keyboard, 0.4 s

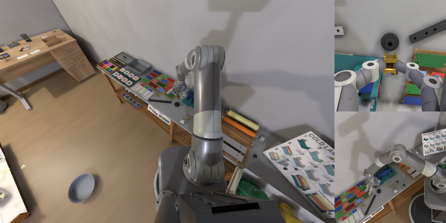R 107 786 673, 0 100 0, -82 0 57, 13, tips 0 -20 175, 30 108 170, 0 16 177, -30 97 175. Base. Camera 897, 0 84 54, 100 0 0

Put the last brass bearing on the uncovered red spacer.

> d58 r41 w47 e2 x13 thumb 0 -1 1 index 0 -7 4 middle 0 1 1 ring 0 -3 1
